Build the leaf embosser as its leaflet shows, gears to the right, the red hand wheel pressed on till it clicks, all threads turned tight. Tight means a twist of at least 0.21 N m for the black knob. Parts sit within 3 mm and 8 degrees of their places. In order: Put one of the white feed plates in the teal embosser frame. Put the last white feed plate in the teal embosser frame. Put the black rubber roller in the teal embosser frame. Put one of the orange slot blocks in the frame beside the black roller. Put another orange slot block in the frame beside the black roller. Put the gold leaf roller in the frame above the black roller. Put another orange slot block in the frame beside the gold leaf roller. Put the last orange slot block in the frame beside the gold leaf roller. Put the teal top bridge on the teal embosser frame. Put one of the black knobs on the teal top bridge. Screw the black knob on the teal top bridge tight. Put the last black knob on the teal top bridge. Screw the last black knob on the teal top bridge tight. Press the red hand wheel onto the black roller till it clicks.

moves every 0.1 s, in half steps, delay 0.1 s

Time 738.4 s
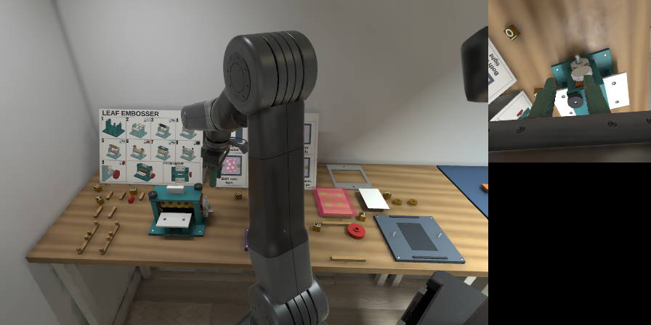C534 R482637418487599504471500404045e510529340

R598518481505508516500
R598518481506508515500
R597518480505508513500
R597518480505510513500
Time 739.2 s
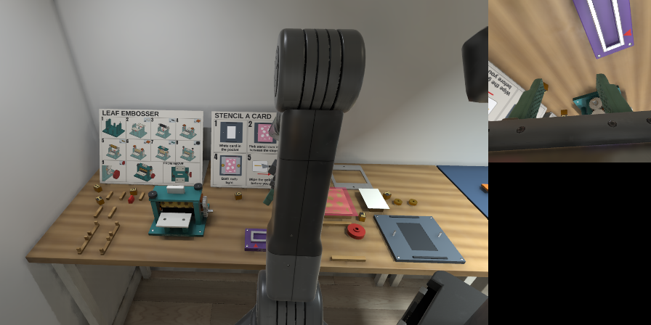C534 R526645410465592516459500409067e522527337

R597518482505508513500
R597518482506508515500
R597518482508508514500
R599518483507508512500
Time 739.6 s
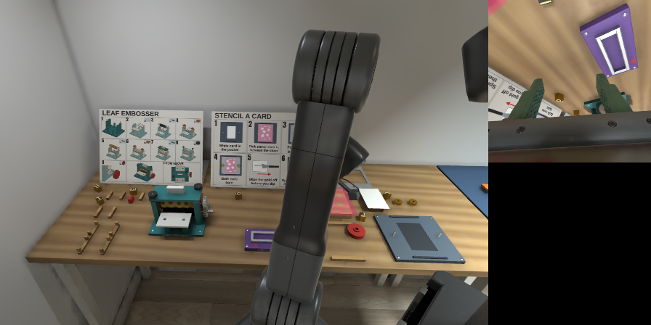C534 R545649407456587522454500411067e529529342

R597518482507508512500
R597518482508508514500
R597518482508508514500
R597518482508510514500
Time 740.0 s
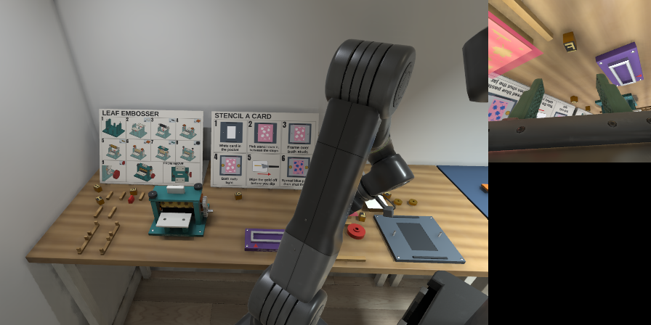C534 R567653403449580531449500414067e545533349

R595518483508510514500
R595522483507508512500
R589526485509508511500
R561530489508506509500
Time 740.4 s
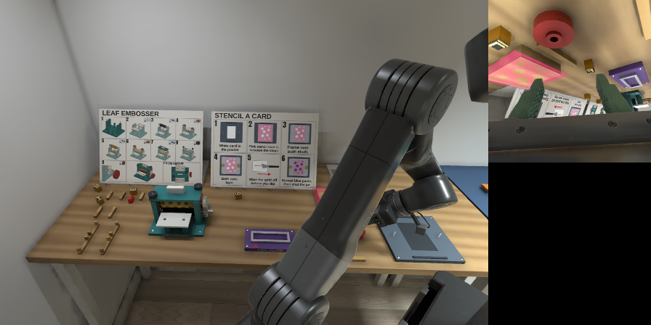C534 R591658399443571541442500418067e569544353

R529532494504504507500
R509520499502504503500
hold
R497500499
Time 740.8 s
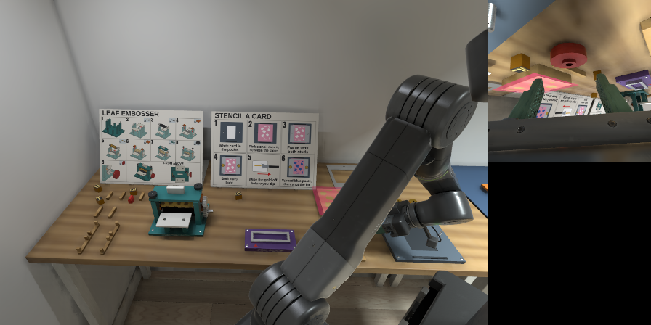C534 R595663398441568544440500420067e576548354

hold
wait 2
R497500502
R495500503
hold
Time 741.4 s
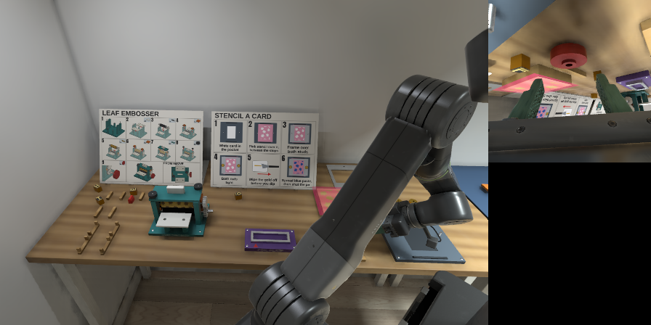C534 R595663399441568544440500420067e576548354

R496498500
hold
hold
R490518503
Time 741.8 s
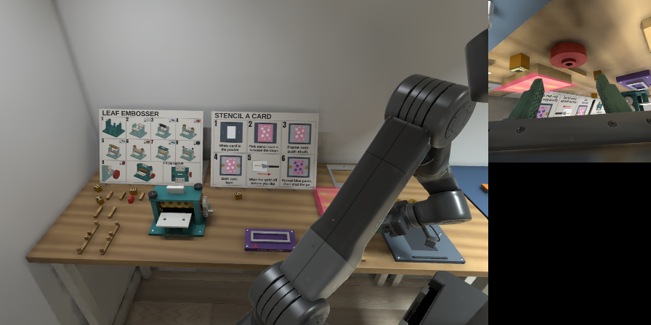C534 R595663399441568544440500420067e575548354

R486536508
R485540509
R486534508
R486528508
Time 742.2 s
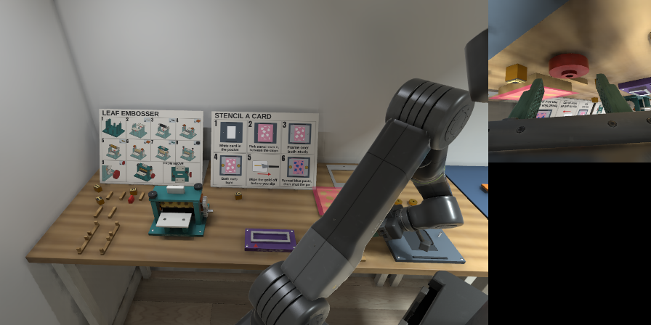C534 R592670400441568544440500420067e579552358

R490522506
R492512502
R496504500
hold
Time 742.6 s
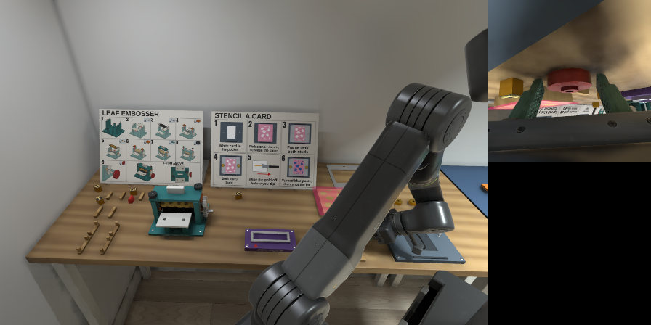C534 R591674402441568544440500420067e580553359

R498500501500502500477
hold
R499498498
hold
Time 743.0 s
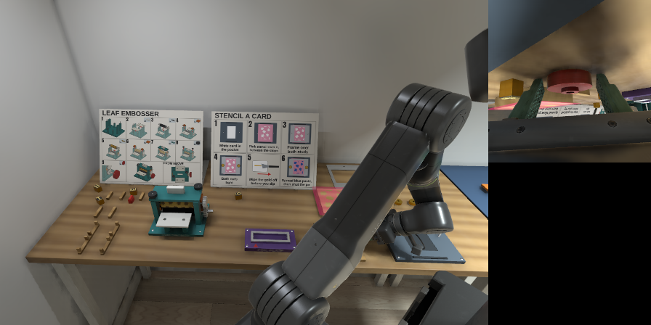C534 R591674402442568544440500420055e580553359

hold
hold
R508470493497498495500
R513440487494498490500
